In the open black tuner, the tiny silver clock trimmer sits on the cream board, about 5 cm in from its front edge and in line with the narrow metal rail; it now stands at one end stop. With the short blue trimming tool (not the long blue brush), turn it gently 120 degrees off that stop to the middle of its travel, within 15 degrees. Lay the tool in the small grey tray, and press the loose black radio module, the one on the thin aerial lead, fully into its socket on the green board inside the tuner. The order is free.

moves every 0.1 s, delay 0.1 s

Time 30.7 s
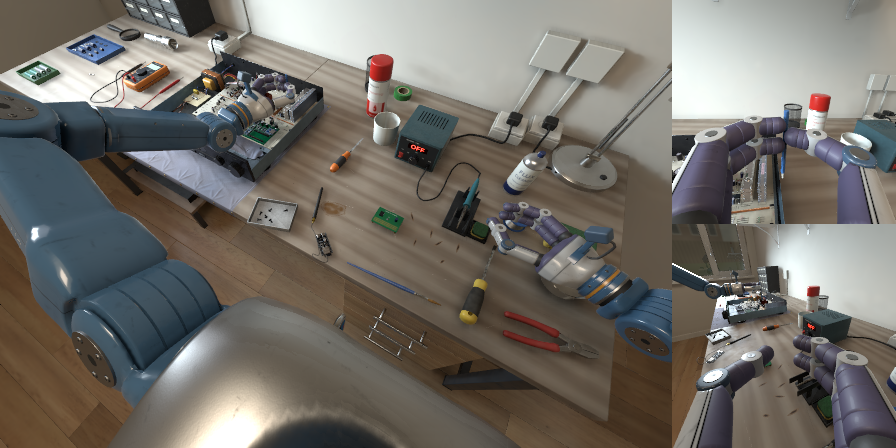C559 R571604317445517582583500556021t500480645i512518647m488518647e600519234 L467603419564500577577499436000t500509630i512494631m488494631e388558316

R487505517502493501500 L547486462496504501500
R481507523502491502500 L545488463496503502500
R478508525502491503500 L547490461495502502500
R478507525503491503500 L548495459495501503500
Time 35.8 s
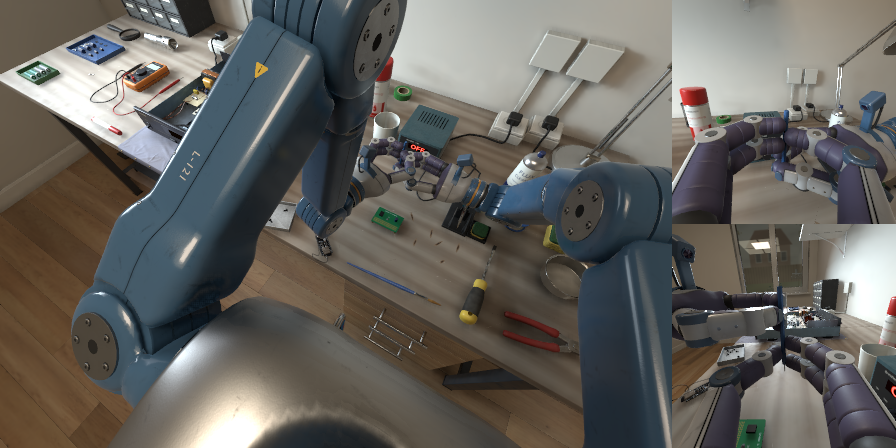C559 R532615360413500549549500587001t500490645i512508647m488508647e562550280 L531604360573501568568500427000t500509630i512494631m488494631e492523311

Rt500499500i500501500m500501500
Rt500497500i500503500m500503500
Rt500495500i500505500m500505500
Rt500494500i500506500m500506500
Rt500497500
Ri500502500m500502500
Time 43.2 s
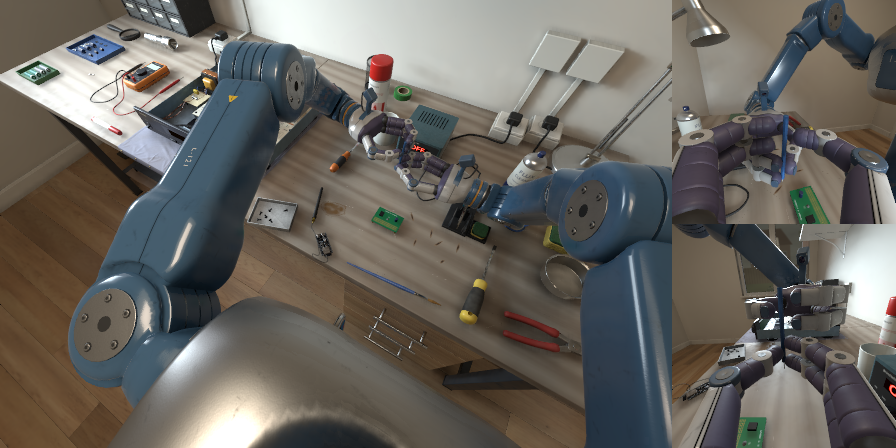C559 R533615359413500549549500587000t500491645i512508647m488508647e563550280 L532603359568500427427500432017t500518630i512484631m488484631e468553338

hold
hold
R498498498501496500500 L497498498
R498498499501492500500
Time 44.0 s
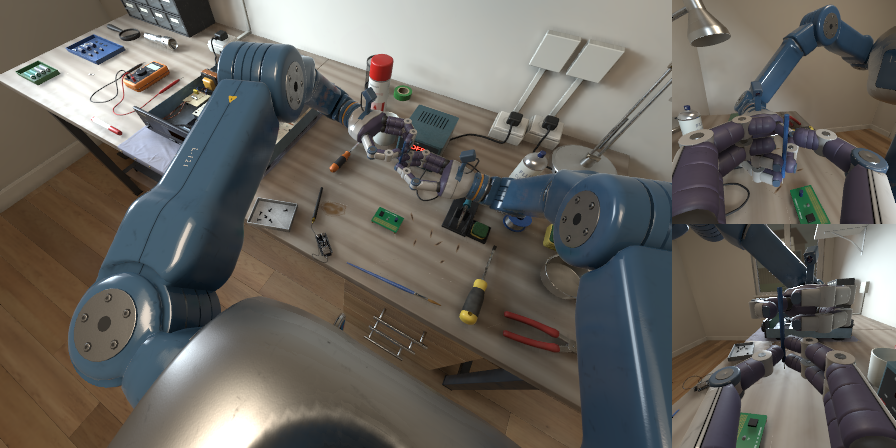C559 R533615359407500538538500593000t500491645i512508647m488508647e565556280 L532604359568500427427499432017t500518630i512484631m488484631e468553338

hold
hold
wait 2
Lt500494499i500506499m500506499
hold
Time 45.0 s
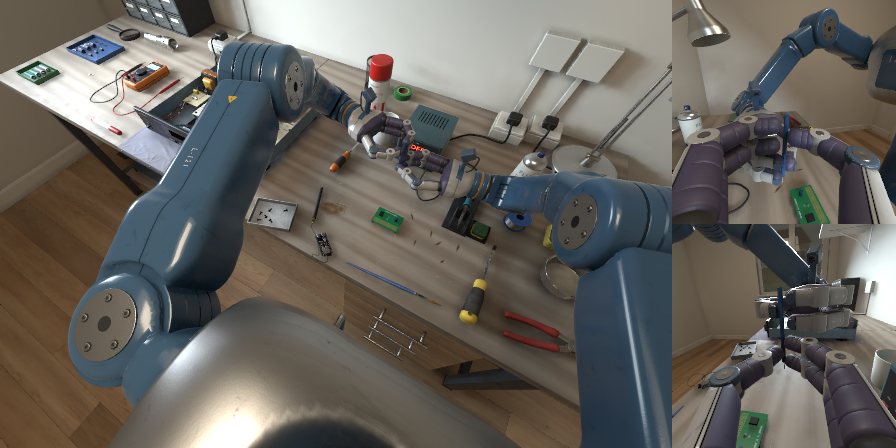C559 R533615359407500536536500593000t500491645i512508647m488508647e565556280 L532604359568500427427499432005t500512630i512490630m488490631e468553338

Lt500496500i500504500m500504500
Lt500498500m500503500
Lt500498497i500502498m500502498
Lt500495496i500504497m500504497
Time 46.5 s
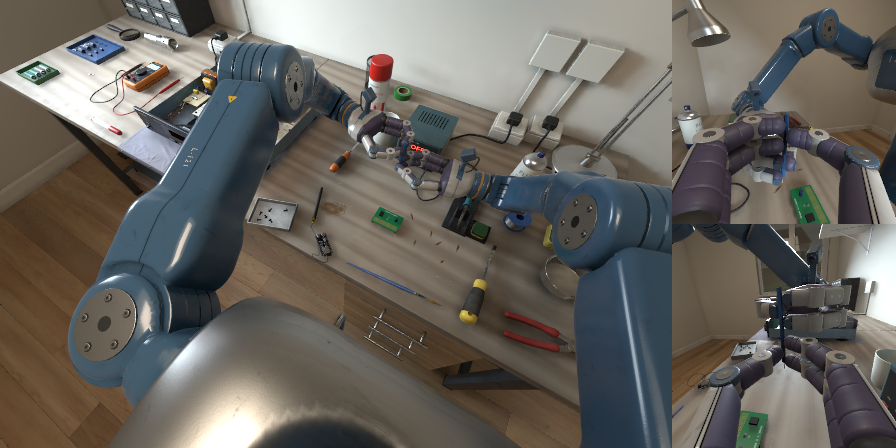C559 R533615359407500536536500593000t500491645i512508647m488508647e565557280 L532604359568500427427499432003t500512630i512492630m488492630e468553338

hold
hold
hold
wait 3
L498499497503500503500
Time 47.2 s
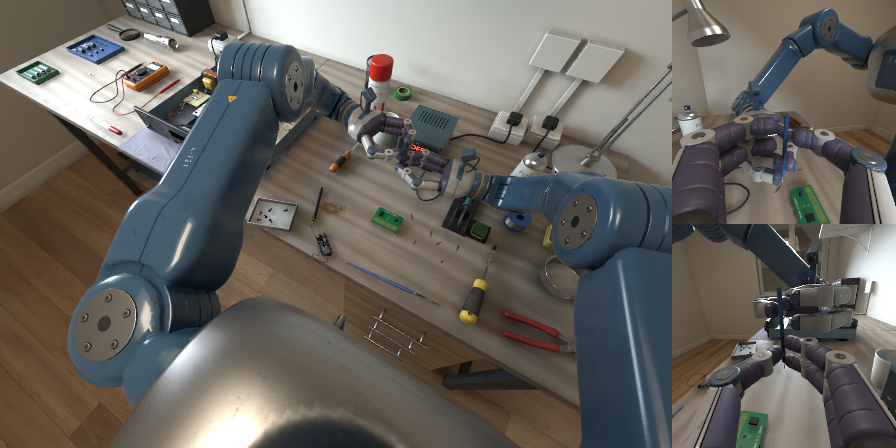C559 R533615359407500536536500593000t500491645i512508647m488508647e565557280 L532603359568500427427499432013t500516630i512486630m488486630e468553338

L498499496505500504500
hold
hold
L499499498500499501500
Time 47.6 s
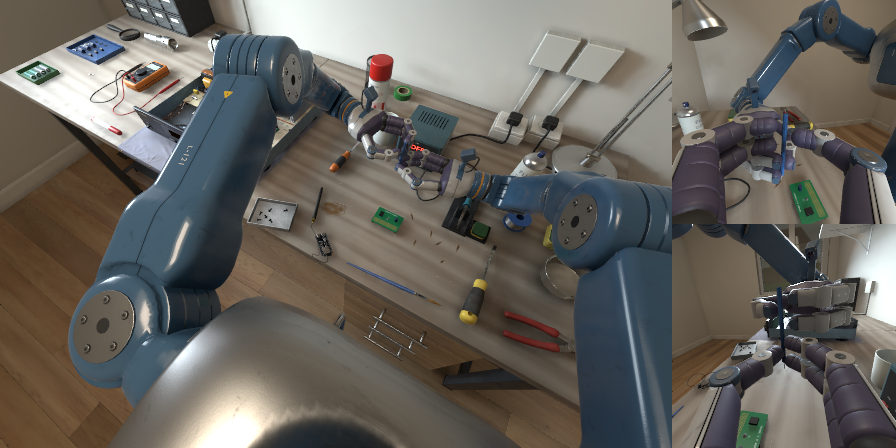C559 R533614359407500536536500593000t500491645i512508647m488508647e565557280 L532604359568505427426500432013t500516630i512486630m488486630e467550338

hold
hold
hold
Lt500493500i500505500m500505500
hold
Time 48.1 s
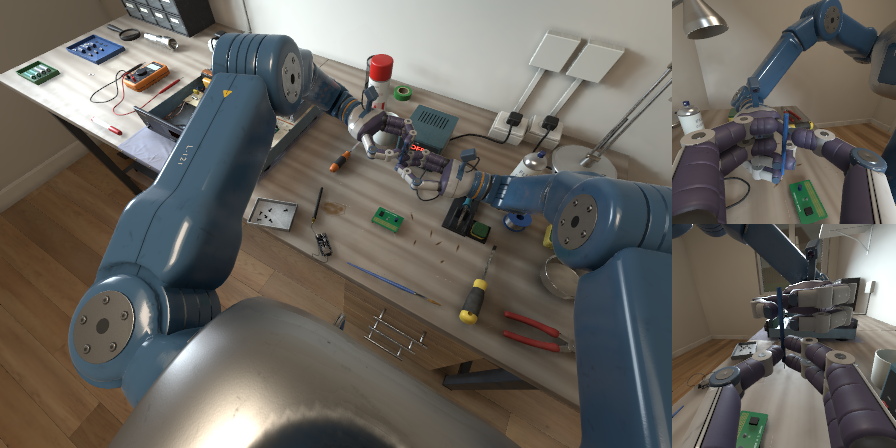C559 R533615359407500536536500593000t500491645i512508647m488508647e565557280 L532604359568505427427499432011t500515630i512486630m488486630e467550338

hold
Lt500496499i500505500m500505500
Lt500497499i500505500m500505500
Lt500496500i500505500m500505500
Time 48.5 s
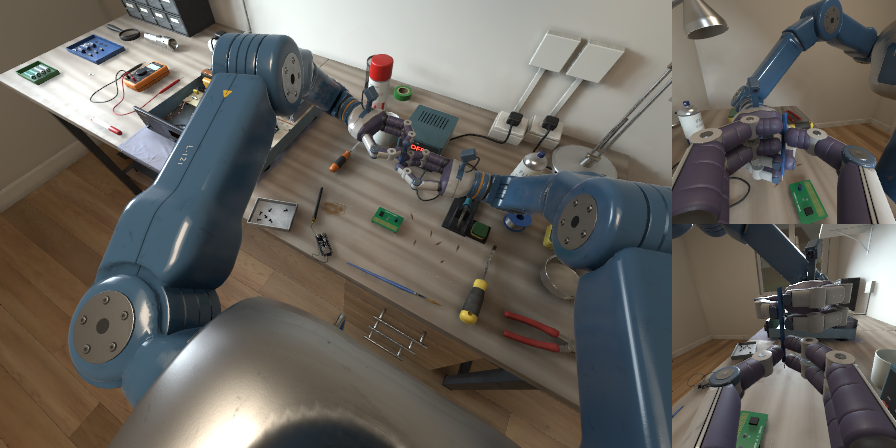C559 R533614359407500536536500593000t500491645i512508647m488508647e565557280 L532604359568505427427499432000t500509630i512492631m488492631e467550338

Lt500500499i500501499m500500499
Lt500496496i500502497m500502497
Lt500494494i500504496m500504496
Lt500493495i500505497m500505497
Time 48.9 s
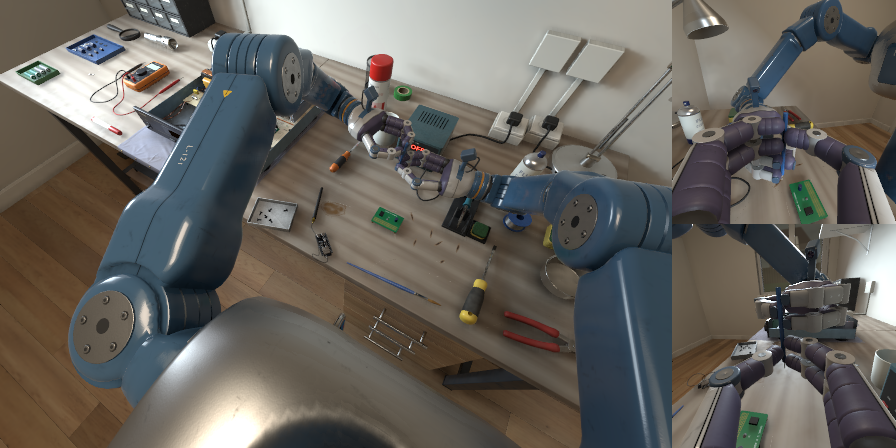C559 R533615359407500536536500593000t500491645i512508647m488508647e565557280 L532604359568505427427499432000t500509629i512492630m488492630e467550338

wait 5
L499498498
hold
hold
hold
Rt500504499i500496499m500497499
Rt500501500i500499500m500499500 L498499498
Rt500498500i500502500m500502500
Rt500496500i500504500m500504500
Rt500491499i500509499m500509499
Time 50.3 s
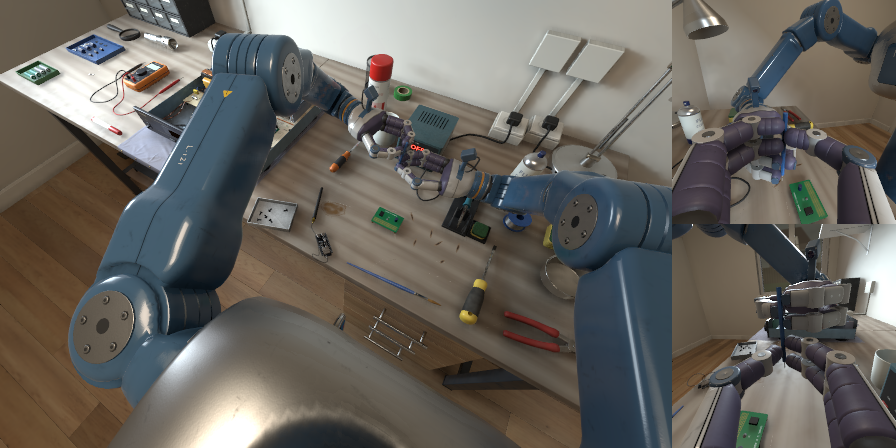C559 R533614359407500536536500593003t500490646i512509647m488509647e565557280 L532604359568505427427499432000t500509629i512492630m488492630e467550338

Rt500493500
Ri500505500m500505500
hold
hold
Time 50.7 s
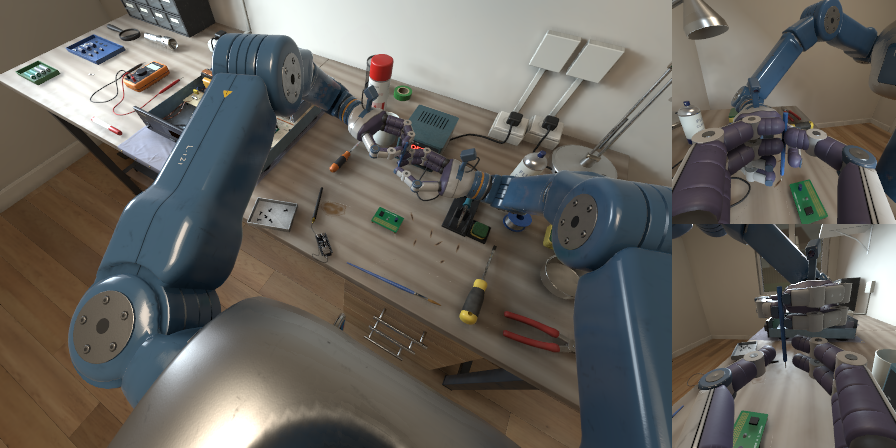C559 R533615359407500536536500593019t500482645i512517647m488518647e565557280 L532604359568505427427499432000t500509629i512492630m488492630e467550338

hold
R510497492 L490498503500494500500t500489492i500508495m500508496
R523496487500501500500 L481498509500486500500t500487491i500510494m500510495
R531494481499505499500 L477497513500476500500t500487490
R532493475498509498500 L477497514500468499500i500511494m500511494
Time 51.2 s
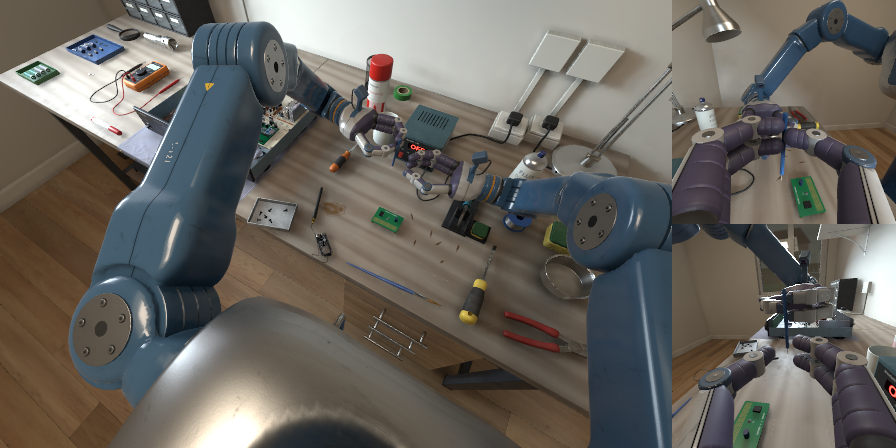C559 R539614356407500537537500593019t500482645i512517647m488518647e568555279 L527603362577505436436499423000t500508630i512492630m488492630e462547338

R530491468498513497500 L479497514500464499500t500487490
R526490464498515496500 L483498513500463500500
R523489463497515496500 L485497513500463500500
R523489463497515496500 L485498513500463501500
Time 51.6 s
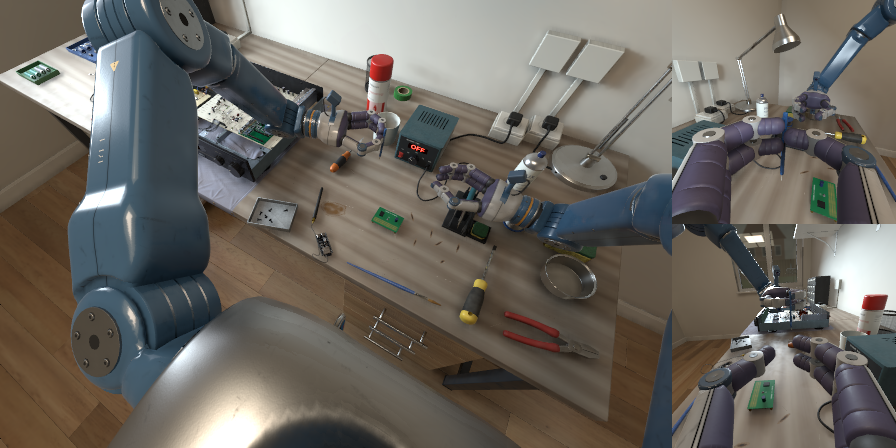C559 R552611344417506555555501583019t500482645i512517647m488518647e576541272 L521603370598503483483500401000t500509630i512493631m488493630e440536335

R523490464497514496500 L484498514500464501500
R523490464497514496500 L482498514500464501500
R524490463497515497500 L481498515500463501500
R523491464497515497500 L482498516500463501500
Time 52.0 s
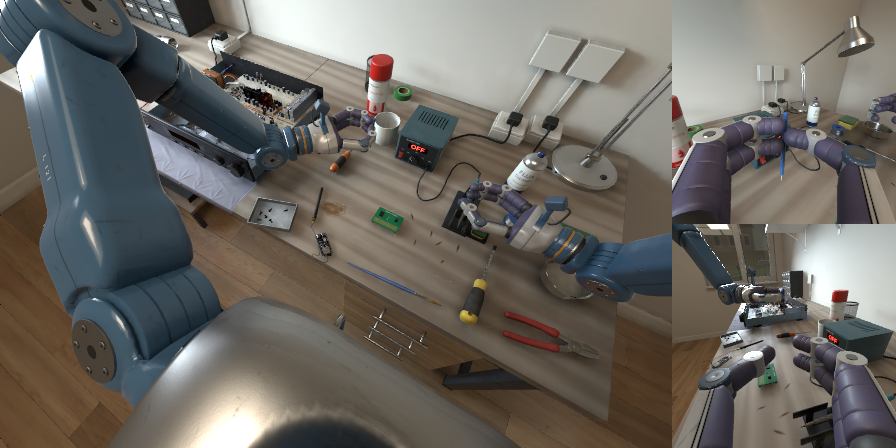C559 R562607329431512571572501570019t500482645i512517647m488518647e585526258 L515602377594503534534499406000t500509630i512493631m488493630e420533329

R520492468497513497500 L481499517500462501500
R517493475498510497500 L479499518500462501500
R510496486499505498500 L477499519501463501500
L474498520501462501500
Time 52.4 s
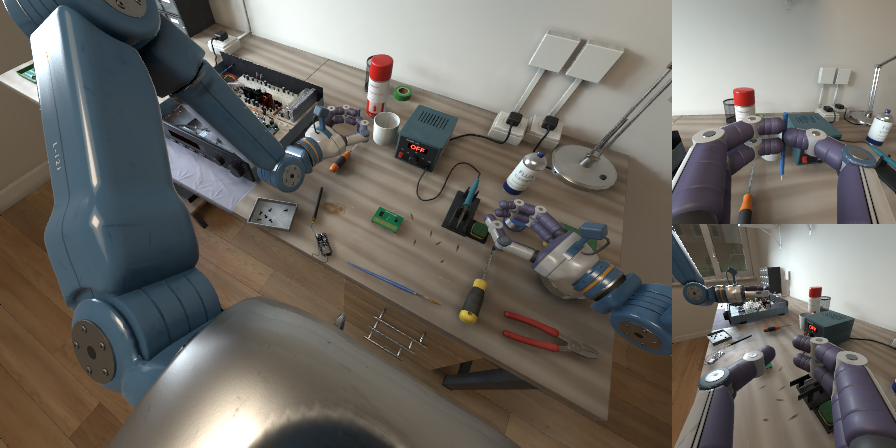C559 R570604318445517582583500556019t500482645i512517647m488518647e597519238 L507602386564505577577499436000t500509630i512493631m488493631e430527329

L471496521501462501500
L468495522501462501500
L465494523500462500500
L461495525500462499500
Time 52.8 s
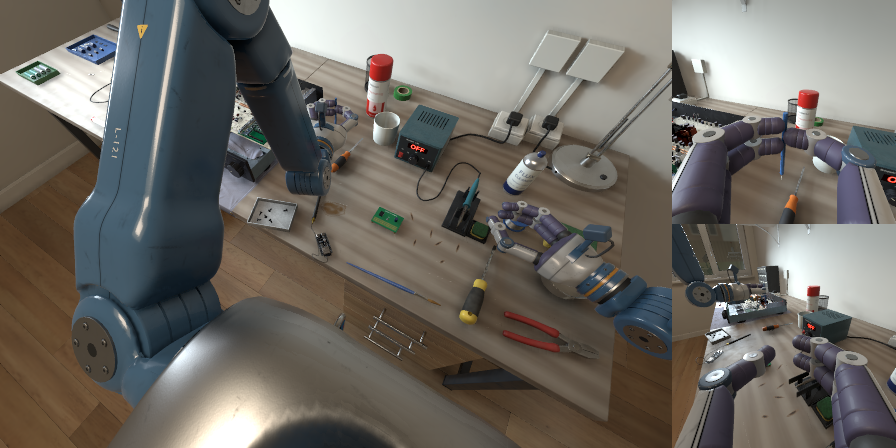C559 R570604318445517582583500556019t500482645i512517647m488518647e598519235 L493602396516506599599501484000t500509630i512493631m488493631e462519324

L456496528500463499500
L452497531499464499500
L448498531499467499500
L446499530499471499500
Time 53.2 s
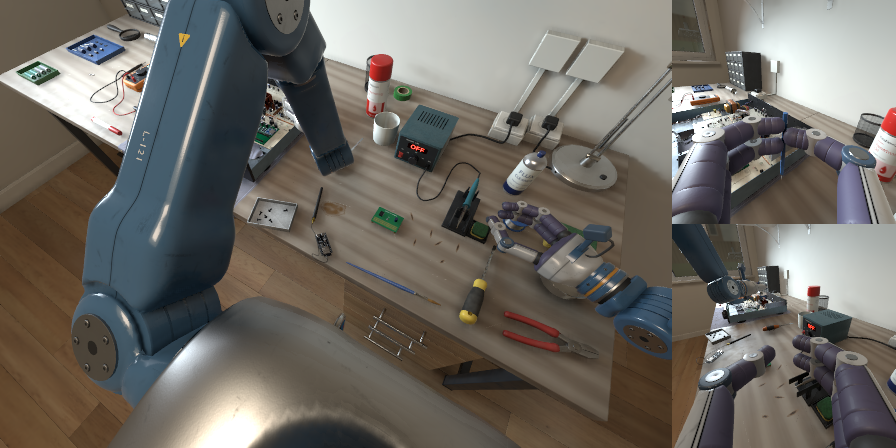C559 R570604318445517582583500556019t500482645i512517647m488518647e599519235 L473601408464508593593501536000t500509630i512493631m488493631e472521322

L444500529500474499500
L442502529500476499500
L442504528500478500500
L441506528500479499500
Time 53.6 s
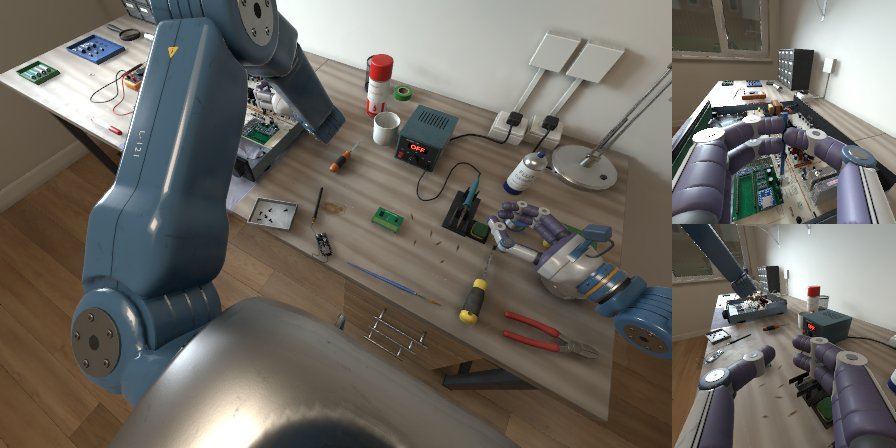C559 R570604318445517582583500556019t500482645i512517647m488518647e599519235 L448604420433511573574501567000t500509630i512493631m488493631e462529331

L443512527500481499500
L446518524500484499500
L456522519500488499500
L469521513500492499500
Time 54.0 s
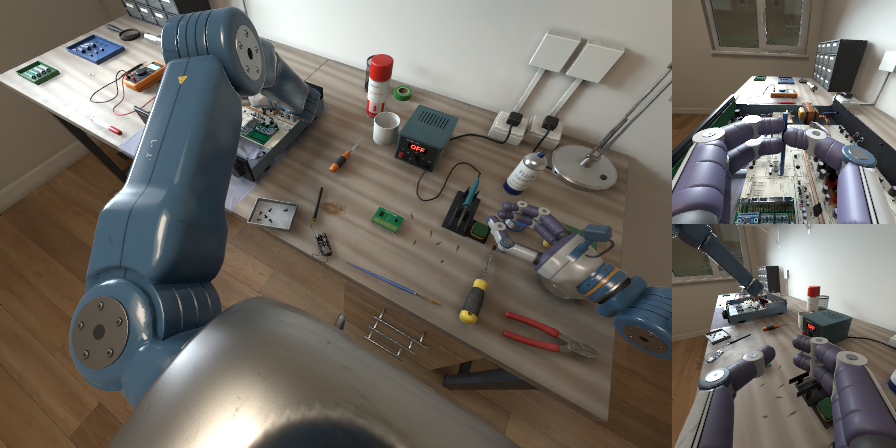C559 R570604318445517582583500556019t500482645i512517647m488518647e599519235 L425611431417514553554501584000t500509630i512493631m488493631e455544338

L481517507501495499500
L489511503501497500500
L495504499
hold
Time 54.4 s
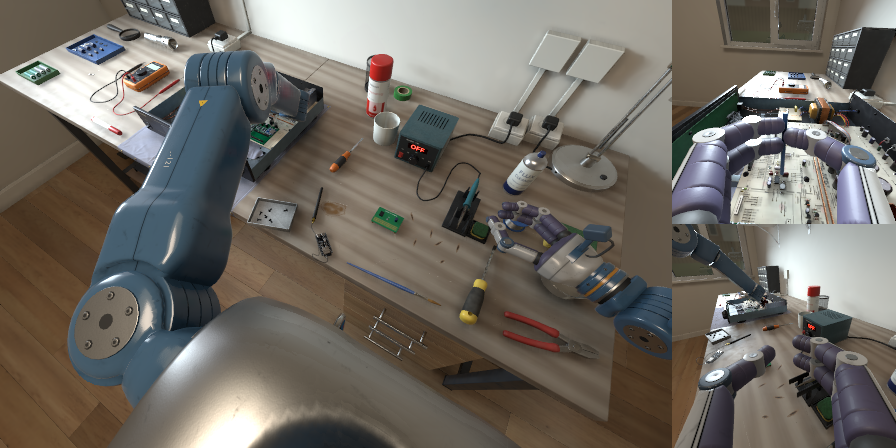C559 R570604318445517582583500556019t500482645i512517647m488518647e599519235 L418619435413516547548501588000t500509630i512493631m488493631e454557341

hold
hold
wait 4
R501500497
hold
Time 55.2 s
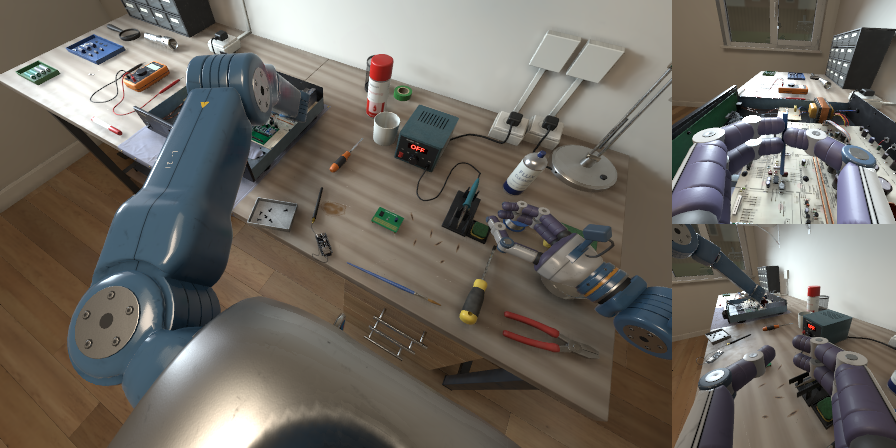C559 R570604318445517582583500556019t500482645i512517647m488518647e599519235 L418619435413515547548501588000t500509630i512493631m488493631e454558342

hold
hold
L497501497500503500500
L497504497500505500500
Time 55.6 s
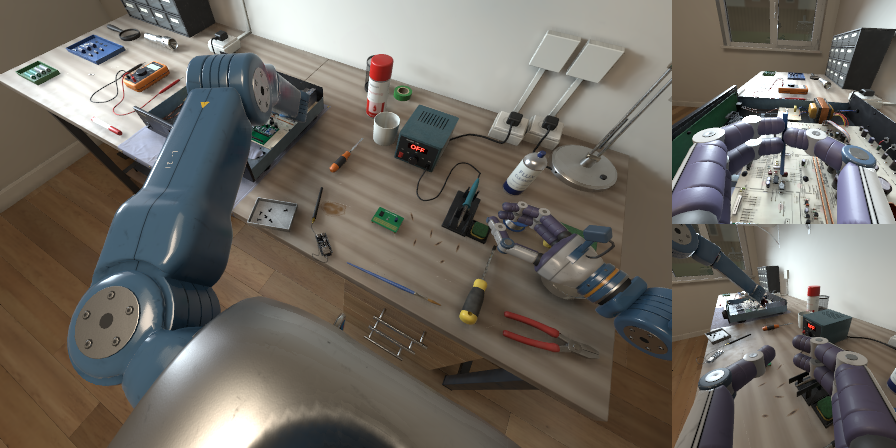C559 R571604318445517582583500556019t500482645i512517647m488518647e599519234 L418619435413515547548501588000t500509630i512493631m488493631e454558342

L497505496500504500500
L497504496
L497502496
L498500496
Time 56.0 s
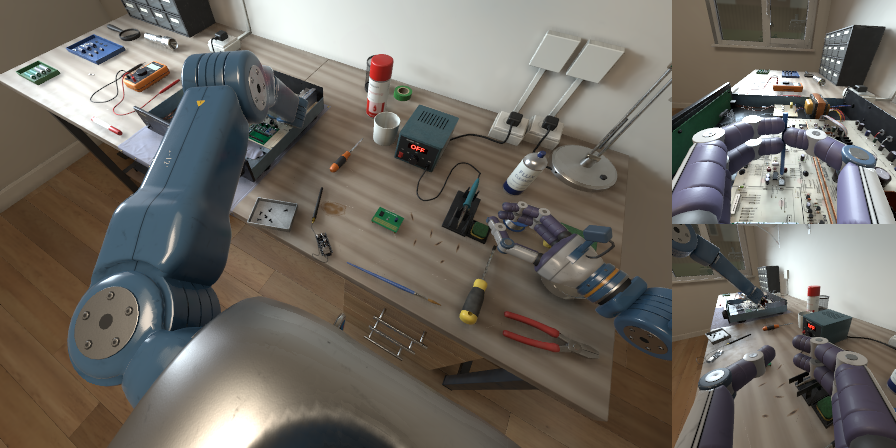C559 R571604318445517582583500556019t500482645i512517647m488518647e599519235 L418622435416516552553501585000t500508630i512493631m488493631e453558342

L498499496
hold
hold
hold
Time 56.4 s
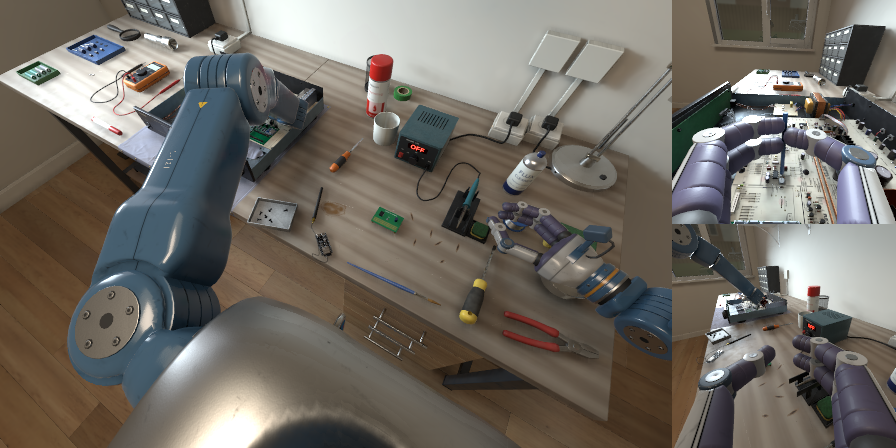C559 R571604318445517582583500556019t500482645i512517647m488518647e599519235 L418622435416515552553501585000t500509630i512493631m488493631e454558342

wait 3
L497500497500499500500
L498499497500498500500
L498499496500498500500
L498498496500498500500
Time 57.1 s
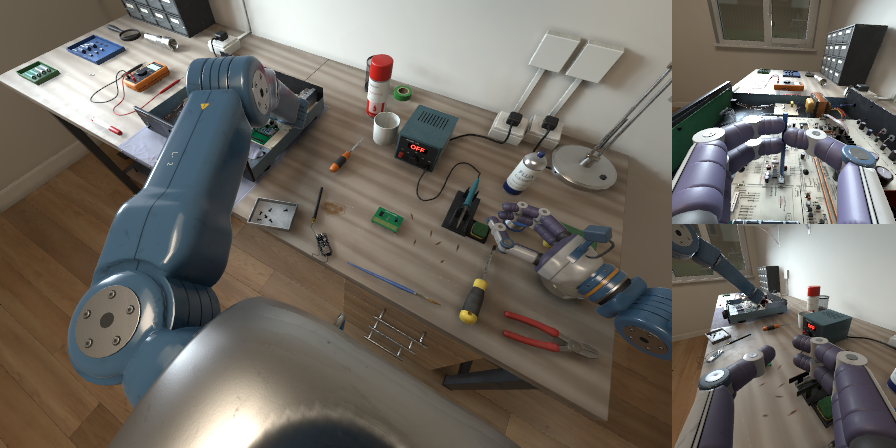C559 R571604318445517582583500556019t500482645i512517647m488518647e599519235 L418622435415516551552501586000t500509630i512493631m488492631e454559342

hold
hold
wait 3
L497499496t500481484i500516490m500516490
L497499496500501501500t500477479i500519486m500519486
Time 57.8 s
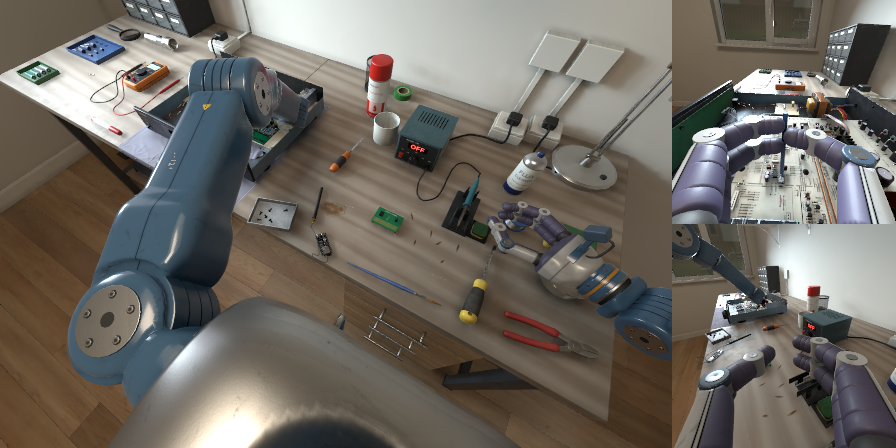C559 R571604318445517582583500556019t500482645i512517647m488518647e599519235 L418622435415516550551501586000t500508630i512493631m488492631e454560342

L497499497500506501500t500476479i500520486m500520486
L496499497500513500500t500476478
L496499498500517500500i500521485m500521485
L497499498500517500500
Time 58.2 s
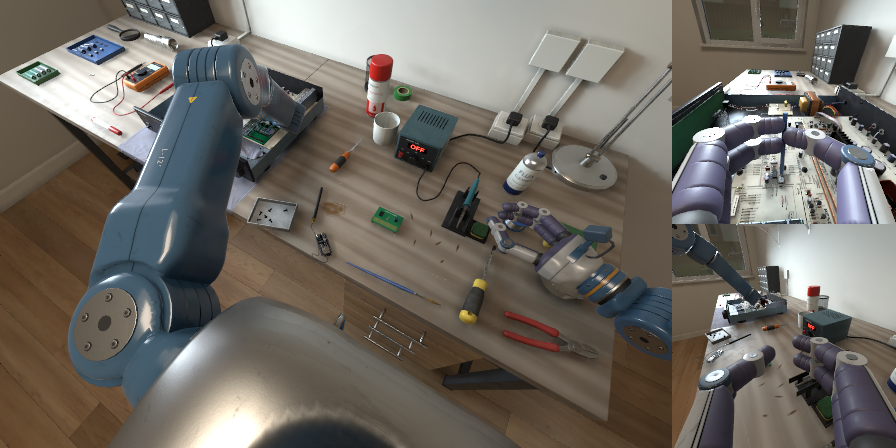C559 R571604318445517582583500556019t500482645i512517647m488518647e599519235 L418622435422516561562501579000t500508630i512492631m488492631e451555342

L497499498500517500500
L497499499500518500500
L497500499500517500500
L497500499500517500500
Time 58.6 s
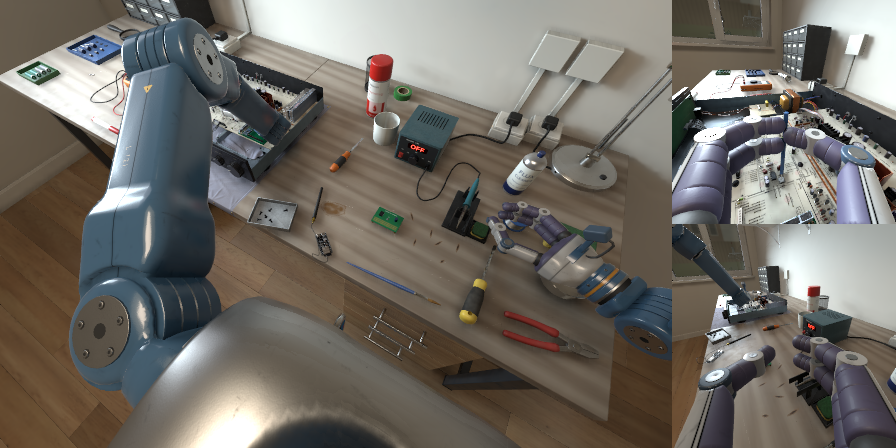C559 R571604318445517582583500556019t500482645i512517647m488518647e599519235 L419622436440516578579501561000t500508631i512493631m488493631e440549340

L497500499500518500500
L497500499500517500500
L497500499500510500500
L498500499500504499500
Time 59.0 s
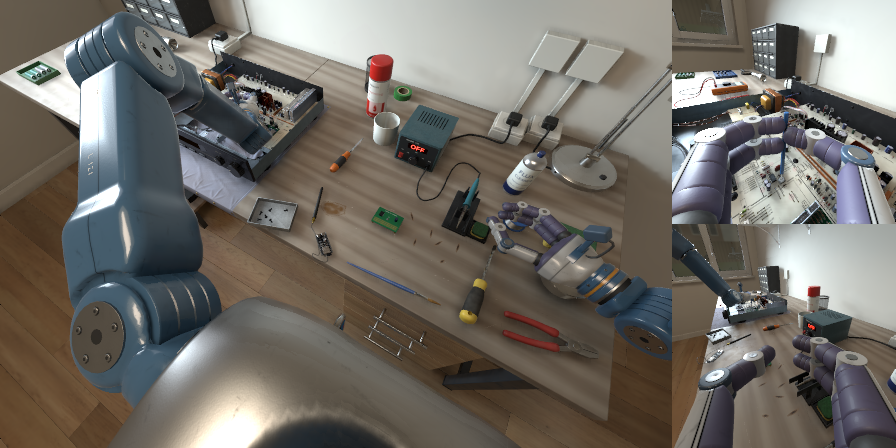C559 R571604318445517582583500556019t500482645i512517647m488518647e599519235 L420623436460516590591501541000t500508631i512493631m488493631e425547337

hold
Lt500476475i500520486m500520486
hold
hold
L497499499501507500500
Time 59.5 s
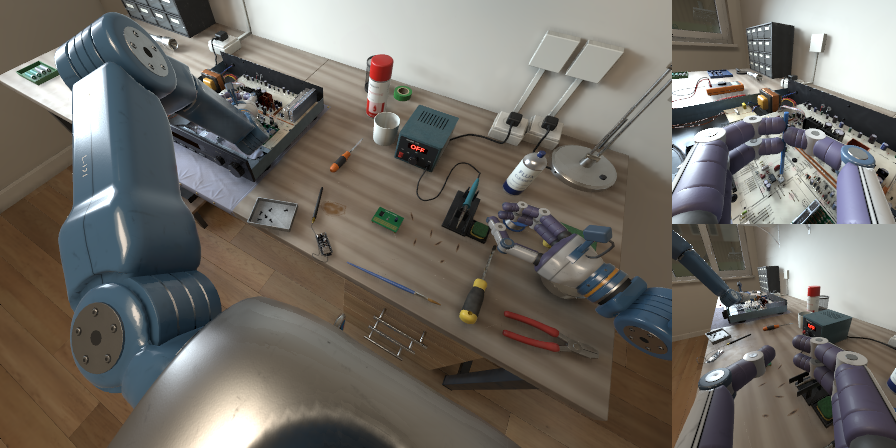C559 R571604318445517582583500556019t500482645i512517647m488518647e599519235 L420623437461516591592501539000t500508631i512493631m488493631e423547336

L497499499500513500500
R500499499 L496499498500516499500
L496499498500516499500
L496498498500516500500
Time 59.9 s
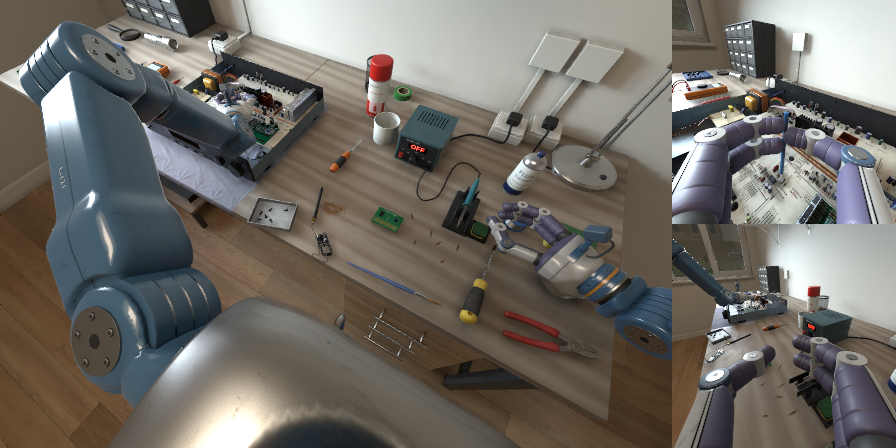C559 R571604318445517582583500556019t500482645i512517647m488518647e599519235 L421623437478516596597501522000t500508631i512493631m488493631e413548332

L496498497500517500500
L496497497500517499500
L495497496500516499500
L495497496500516499500
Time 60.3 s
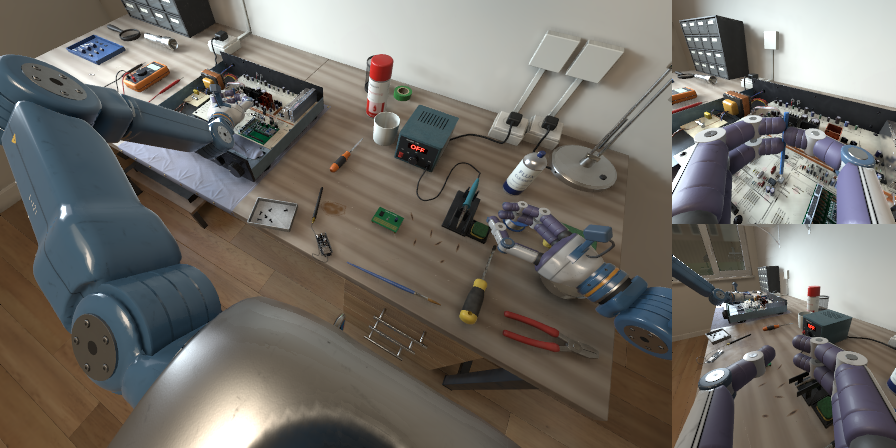C559 R571604318445517581583500556019t500482645i512517647m488518647e599519235 L422623437501517599600501499000t500508631i512493631m488493631e398554325

L496497496500516499500
L495497495500510500500
hold
hold
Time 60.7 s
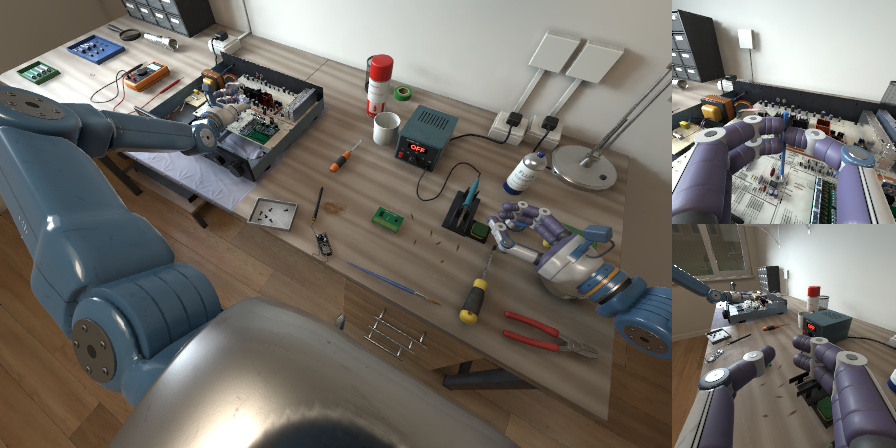C559 R571604318445517582583500556019t500482645i512517647m488518647e599519235 L422623437518516597598501481000t500508631i512493631m488493630e391559319

Lm500519487
hold
hold
L496496495500507499500
L497496495500514499500
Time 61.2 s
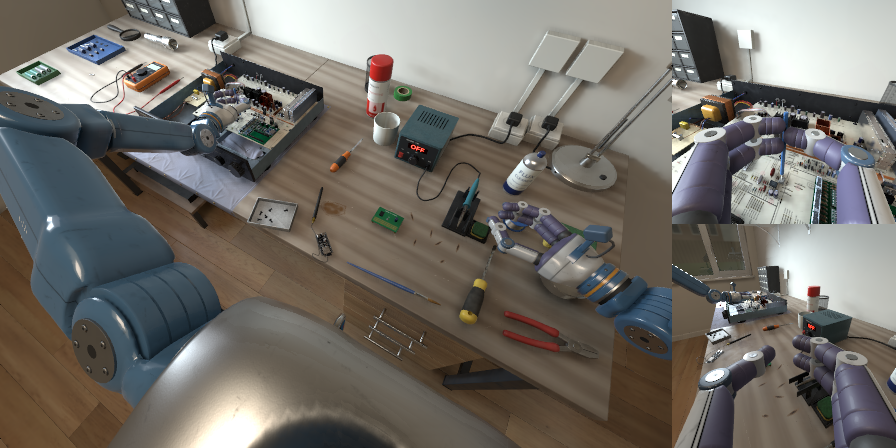C559 R571604318445517582583500556019t500482645i512517647m488518647e599519235 L422623437520516597598501480000t500508631i512493631m488493630e390559319

L496496496499517500500
L497496496499517500500
L498496495499517500500
L499496495499518500500t500475474i500519487m500519489
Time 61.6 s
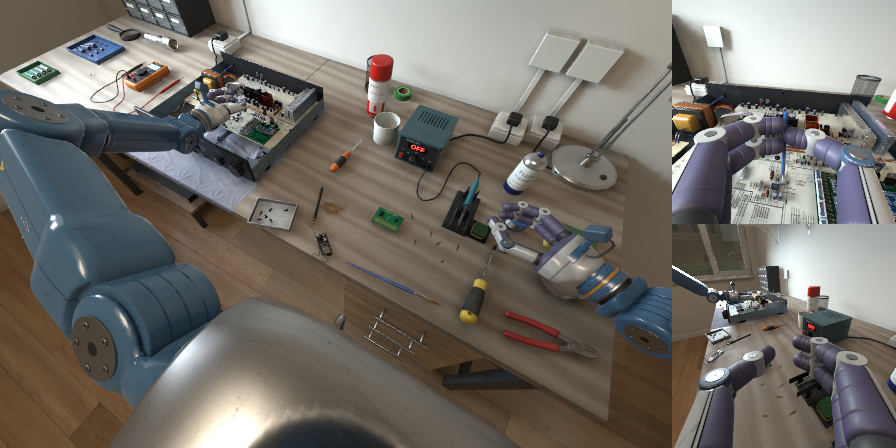C559 R571604318445517582583500556019t500482645i512517647m488518647e599519235 L423623437545517588589501454000t500508631i512493631m488493630e391560320

L499496496499518500500
L500497496500518500500
L500497496500517500500
L502497496499516500500
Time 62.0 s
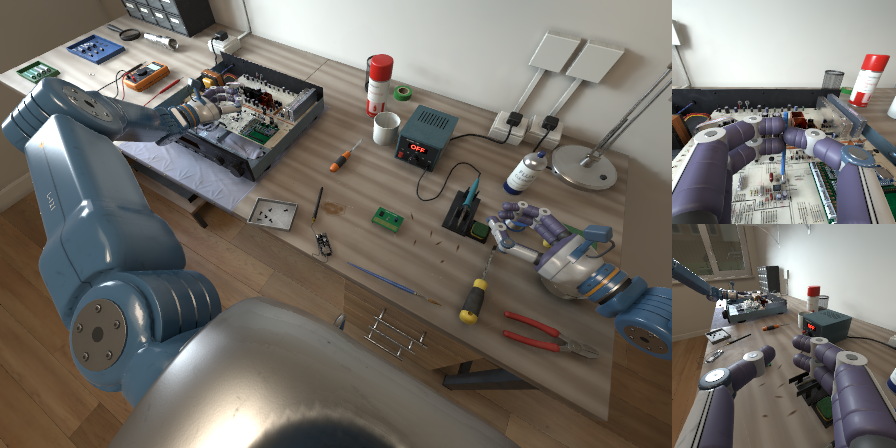C559 R571604318445517582583500556019t500482645i512517647m488518647e599519235 L423623436564517575576501435000t500508631i512493631m488493631e398561326

L503497495499510500500
hold
hold
hold
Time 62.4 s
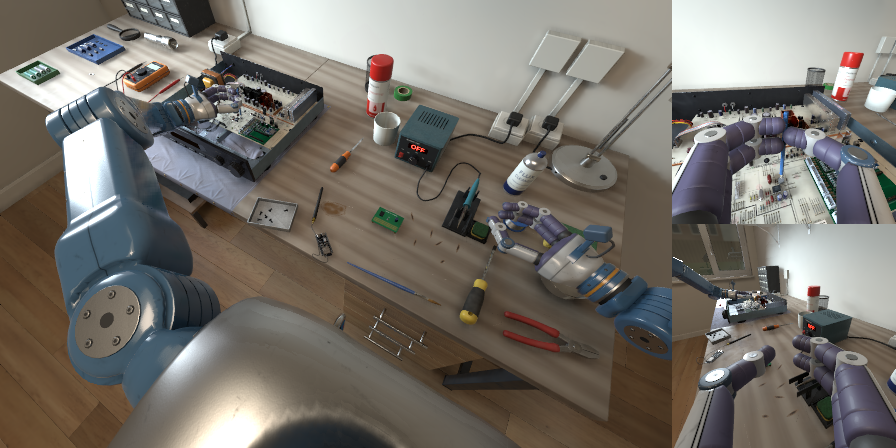C559 R571604318445517582583500556019t500482645i512517647m488518647e599519235 L424623436573518566568500426000t500508631i512493631m488493631e406567331

hold
L499497497500496499500
L499496497500494499500t500476473m500519488
L500494496500495499500
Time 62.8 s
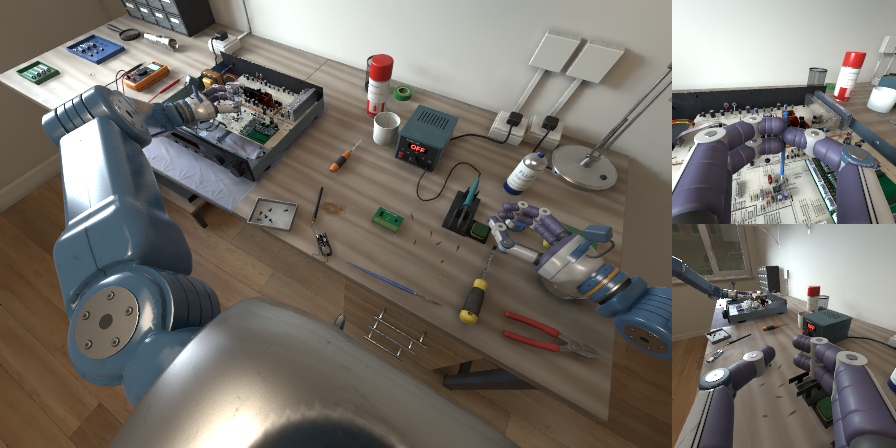C559 R571604318445517582583500556019t500482645i512517647m488518647e599519235 L424623436571518568569500428000t500508631i512493631m488493631e405566331

L499491496500495499500
L497488497501489499500
L495485496502482499500
L492486494502475499500
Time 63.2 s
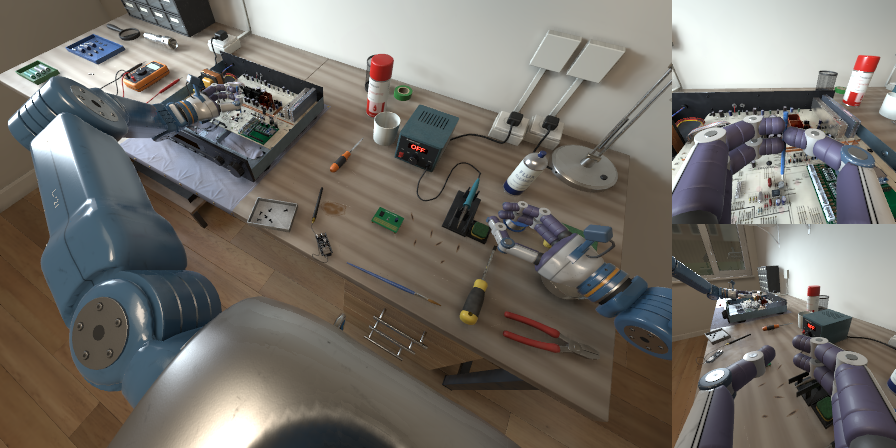C559 R571604318445517581583500556019t500482645i512517647m488518647e599519234 L423620436560516579580501440000t500508631i512493631m488493631e396560324

L492490493501472499500
L494494493500473499500
L495496493500473500500
L493496494499472501500
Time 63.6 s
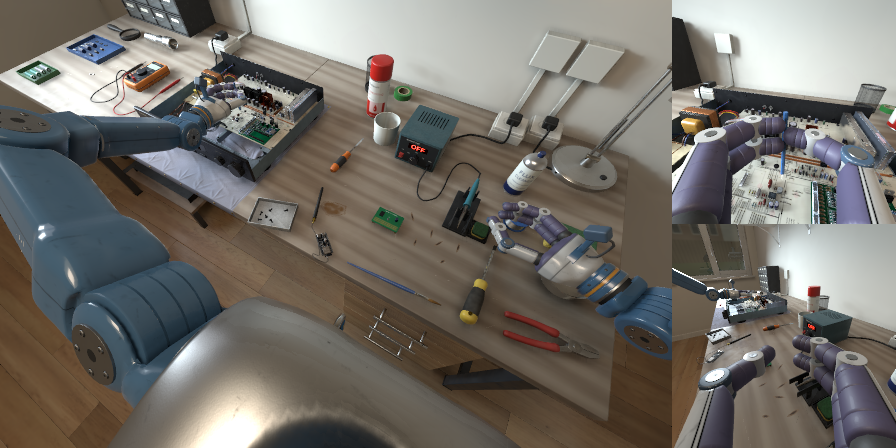C559 R571604318445517582583500556019t500482645i512517647m488518647e599519235 L423619437531514594595499469000t500508631i512493631m488493631e387563315

L492496494499471501500t500475472
L493497495499470501500
L495498496499471502500
L498498498499471502500
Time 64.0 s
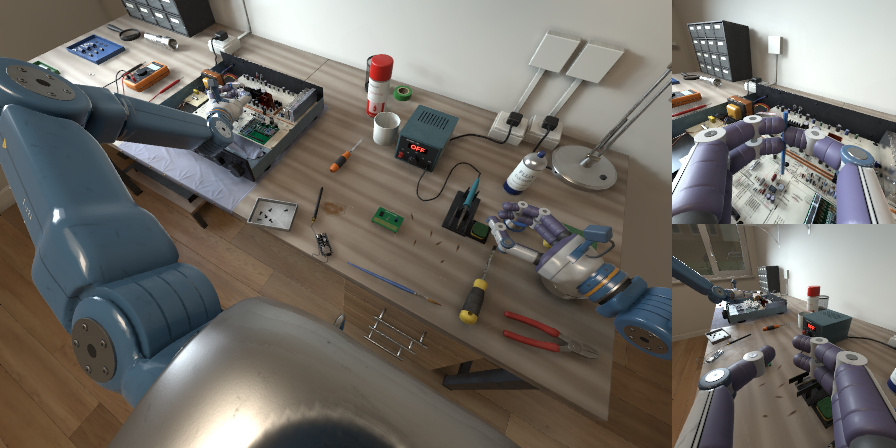C559 R571604318445517582583500556019t500482645i512517647m488518647e599519234 L420619437486516598599500514000t500508631i512493631m488493631e402550326

L498498499500471501500
L499497498501471501500
L499498498501470501500
L499498498500470500500
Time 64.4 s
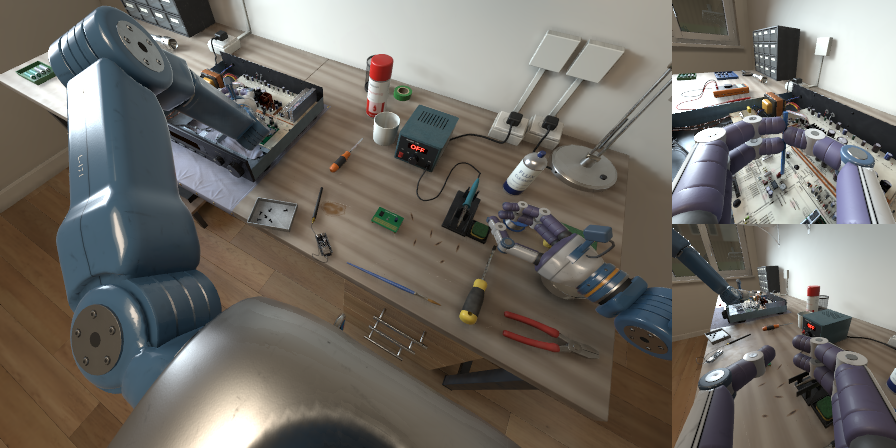C559 R571604318445517582583500556019t500482645i512517647m488518647e599519234 L419620436453516587588501548000t500508631i512493631m488493631e423545335

L500499497500471500500
L501499497501476500500
L501500497501480500500
L500499497501485500500
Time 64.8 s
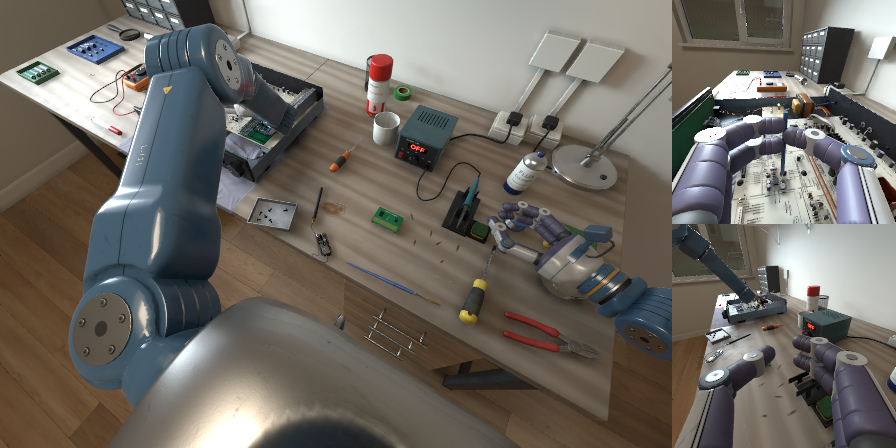C559 R571604318445517582583500556019t500482645i512517647m488518647e599519234 L418620435422516561561501579000t500508631i512493631m488493631e449552341

L499499496500490500500
hold
hold
hold
